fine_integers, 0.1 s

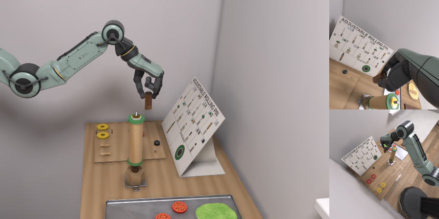R 750 -321 1127, 1 -1 -100, 87 -50 1, 11, tips 20 34 148, 22 73 150, 8 54 76, -14 52 67. Camera 192 -1276 1643, 49 74 -46, 85 -52 6
74983,-32139,112710,27095,15669,-7,1059,2012,3410,14813,2166,7331,14976,834,5426,7576,-1420,5221,6735

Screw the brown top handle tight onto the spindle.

72128,-34214,115890,26021,17573,-7,0,2174,5155,14326,2394,5670,14439,832,5347,7635,-1424,5229,6736
